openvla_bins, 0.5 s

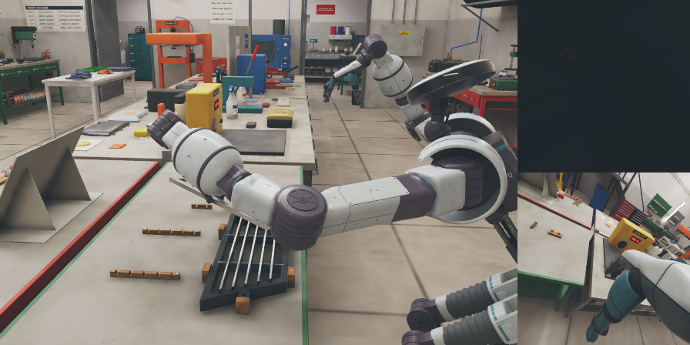R 360 -313 1920, -1 95 31, -91 -13 40, 119, tips 21 -14 152, 30 130 154, 6 130 155. L -134 70 1331, 4 94 34, -77 24 -58, 10, tips 22 -43 153, 33 -73 155, 10 -73 155. Base. Camera 1489, 0 -95 -31

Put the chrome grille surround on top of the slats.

128 128 128 128 128 128 255 128 128 128 128 128 128 128 128 128 139 140 89 130 188 145 0 128 128 128 128 128 128 128 128 128 128 128 128
